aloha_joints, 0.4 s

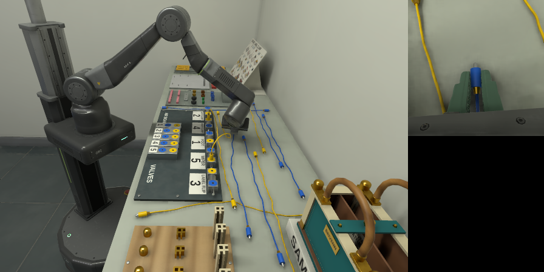R joints -29 62 63 52 63 66, 533 396 12, -30 64 -71, 91 42 0, 12. Torso joints 490. Camera 946 -493 570, -46 71 -53, 82 57 4
[-0.505, 1.086, 1.098, 0.911, 1.105, 1.147, 0.11, 0.490]

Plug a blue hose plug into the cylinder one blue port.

[-0.566, 0.944, 1.156, 0.699, 1.080, 1.290, 0.00, 0.490]
